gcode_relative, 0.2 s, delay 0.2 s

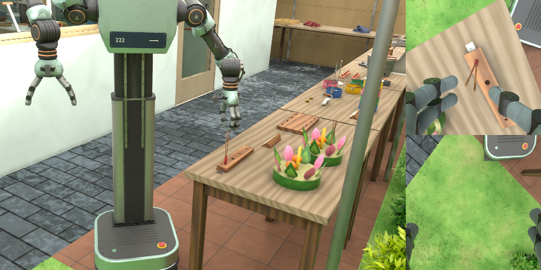R 402 -327 322, 0 0 -100, 0 100 0, 126, tips 0 -75 146, 12 74 147, -12 74 147. L 362 337 198, 7 2 -100, -96 -26 -7, 36, tips 0 27 146, 12 -26 147, -12 -26 147. Base. Camera 1824 -179 763, -89 25 -37, 25 97 6

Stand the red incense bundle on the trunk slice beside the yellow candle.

T2 G91 G1 X0.2 Y-0.2 Z-16.2 A0.0 B0.0 C0.0 S19.6
T2 M100 (thumb) 0.0 -3.7 0.0
T2 M100 (index) 0.0 4.4 0.0
T2 M100 (middle) 0.0 4.4 0.0
